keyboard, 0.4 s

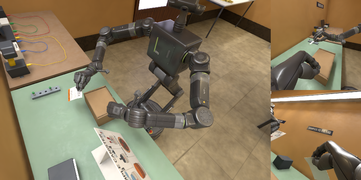R -231 646 523, -19 44 -88, -25 -88 -39, 0, tips 15 41 124, 24 52 125, 6 50 125, -10 43 56, -22 42 51. L -14 646 427, 5 80 60, 99 5 -16, 0, tips 15 -42 124, 24 -51 126, 6 -50 125, -10 -41 60, -21 -40 55. Base. Camera 1648, 11 76 65, 99 -14 0

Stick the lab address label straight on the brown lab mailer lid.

R> d54 r2 w8 k9 q11 l6 L> a43 f5 s4 k9 e11 j4
